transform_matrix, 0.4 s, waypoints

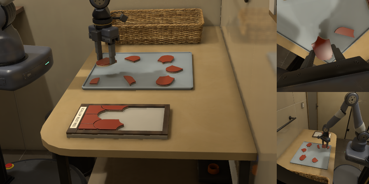R 412 113 880, 0 0 -100, 92 -40 0, 55. Base. Camera 971 -1103 1355, -31 85 -42, 95 32 -5
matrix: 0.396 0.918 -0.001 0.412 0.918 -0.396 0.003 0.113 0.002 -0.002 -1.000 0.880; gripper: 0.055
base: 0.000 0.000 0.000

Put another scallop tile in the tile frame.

matrix: 0.742 0.670 -0.006 0.474 0.670 -0.742 0.002 -0.020 -0.003 -0.006 -1.000 0.898; gripper: 0.045
